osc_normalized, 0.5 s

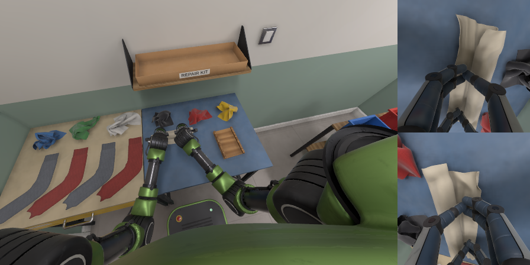R 568 -28 808, 26 0 -96, -96 2 -26, 0, tips 0 -4 145, 12 5 146, -12 5 146. L 569 95 807, 26 0 -97, 97 0 26, 0, tips 0 6 145, 12 -3 146, -12 -3 146. Base. Camera 100 -16 1604, 51 -12 -85, -23 -97 0

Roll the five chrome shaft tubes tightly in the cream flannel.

[0.016, 0.000, -0.037, 0.000, 0.000, 0.000, 1.00, 0.000, 0.000, 0.000, 0.000, 0.000, 0.000, 0.000, 0.000, 0.000, 0.008, 0.001, -0.036, 0.000, 0.000, 0.000, 0.99, 0.000, 0.000, 0.000, 0.000, 0.000, 0.000, 0.000, 0.000, 0.000, 0.000, 0.000, 0.000]
